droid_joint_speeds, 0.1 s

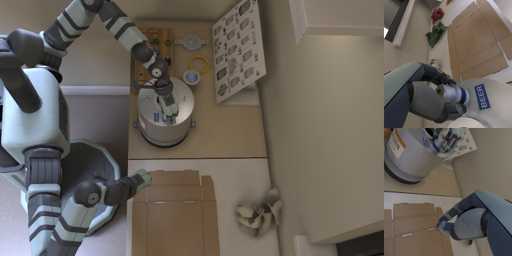R joints 159 78 68 133 78 -26 -60, 360 -265 1047, 0 0 -100, 83 56 0, 0, tips 13 37 104, 14 46 105, 5 37 57, -8 35 50. L joints 137 19 54 100 23 -27 -60, 479 -18 1007, 0 1 -100, -35 94 1, 30, tips 13 -19 105, 20 -61 106, 5 -61 106, -8 -34 56. Torso joints 653. Base. Camera 372 -599 2264, 14 38 -91, 99 -14 9

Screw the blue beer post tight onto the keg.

[0.00, -0.01, 0.00, 0.01, 0.00, 0.00, 0.01, 0.99, 0.000, 0.000, 0.000, 0.000, 0.000, 0.000, 0.000, 0.000, 0.000, 0.000, 0.000, 0.000, -0.10, -0.01, -0.06, -0.23, -0.23, -0.43, -0.49, 0.68, 0.000, -0.043, -0.004, 0.000, 0.000, 0.000, 0.000, 0.020, -0.003, 0.000, 0.000, 0.000, 0.000, 0.000, 0.000, 0.00]
